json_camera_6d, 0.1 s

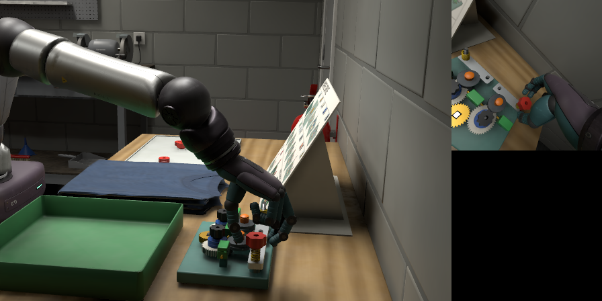R 47 132 852, -3 97 23, 100 2 6, 39, tips 14 20 124, 24 74 125, 6 74 125, -10 41 65, -21 39 58. Base. Camera 412, 2 -97 -24
{"arm": {"position": [0.047, 0.132, 0.852], "rotation": [-0.050, -0.229, 0.972, 0.998, 0.019, 0.056], "gripper": 0.039, "thumb": [0.014, 0.020, 0.124], "index": [0.024, 0.074, 0.125], "middle": [0.006, 0.074, 0.125], "ring": [-0.010, 0.041, 0.065], "little": [-0.021, 0.039, 0.058]}, "base": [0.000, 0.000, 0.000]}

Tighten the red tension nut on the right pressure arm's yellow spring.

{"arm": {"position": [0.047, 0.133, 0.850], "rotation": [-0.353, -0.228, 0.907, 0.935, -0.065, 0.348], "gripper": 0.039, "thumb": [0.015, 0.020, 0.124], "index": [0.024, 0.073, 0.125], "middle": [0.006, 0.074, 0.125], "ring": [-0.010, 0.041, 0.066], "little": [-0.021, 0.039, 0.059]}, "base": [0.000, 0.000, 0.000]}
